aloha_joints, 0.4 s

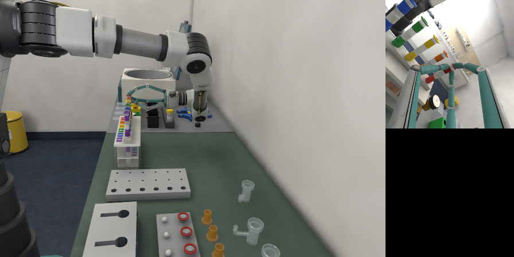R joints 71 82 -122 74 4 99 100, 364 -380 213, -1 100 -1, 88 1 48, 11, tips 0 -9 197, 11 9 199, -8 11 198. Torso joints 398. Base. Camera -670 -437 541, 89 -19 -40, -17 -98 8
[1.246, 1.427, -2.135, 1.287, 0.062, 1.728, 1.749, 0.06, 0.000, -0.009, 0.197, 0.011, 0.009, 0.199, -0.008, 0.011, 0.198, 0.398, 0.000, 0.000, 0.000]

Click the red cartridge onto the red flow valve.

[1.241, 1.423, -2.139, 1.272, 0.056, 1.723, 1.743, 0.00, 0.000, -0.005, 0.196, 0.004, 0.005, 0.197, -0.003, 0.006, 0.196, 0.398, 0.000, 0.000, 0.000]
